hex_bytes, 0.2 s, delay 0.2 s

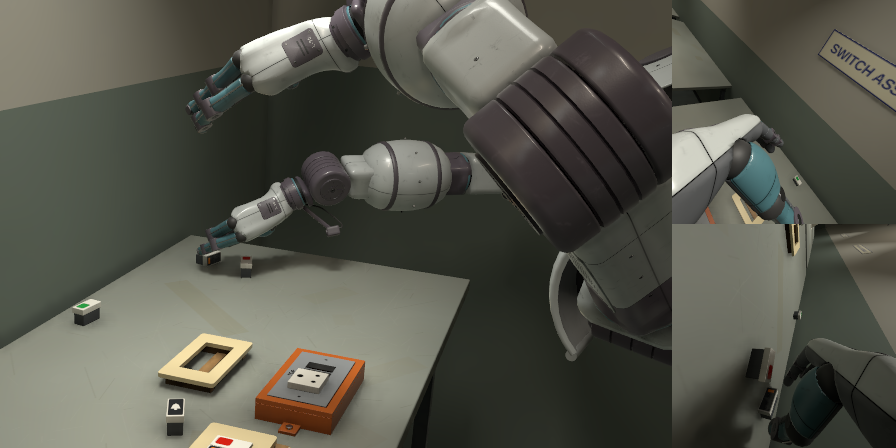R -198 526 1578, -69 59 42, -54 -2 -84, 36, tips 21 19 153, 22 97 155, 9 54 93. L -105 156 1086, -38 55 74, 77 -26 59, 119, tips 21 14 152, 30 -130 154, 6 -130 154. Base. Camera 1420, 2 28 96, 100 -7 0

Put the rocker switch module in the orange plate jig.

8387FF828800800800B2E800800800800800800800800800800800800800800800000800800800800800800800800800800800800
